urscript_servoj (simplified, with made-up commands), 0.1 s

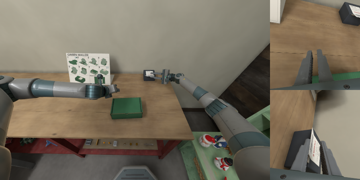R joints 58 32 -57 58 -56 33 -140, 890 -173 94, 62 73 -28, 42 -1 91, 26. L joints 87 46 -104 129 -151 63 111, 644 135 118, 71 -26 -66, 1 -93 38, 12. Torso joints 668. Base. Head 0 43. Camera 139 -1 598, 73 0 -69, -1 -100 0
right: servoj([1.0208, 0.5640, -1.0035, 1.0177, -0.9758, 0.5826, -2.4415])
right: rq_move(204)
left: servoj([1.5256, 0.8027, -1.8131, 2.2457, -2.6388, 1.1035, 1.9403])
left: rq_move(231)
set_torso([0.668])
set_base([0.000, 0.000, 0.0000])
set_head([-0.0059, 0.7507])

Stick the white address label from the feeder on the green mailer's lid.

right: servoj([1.0223, 0.5639, -1.0042, 1.0165, -0.9758, 0.5840, -2.4400])
right: rq_move(243)
set_base([0.000, 0.000, -0.0002])
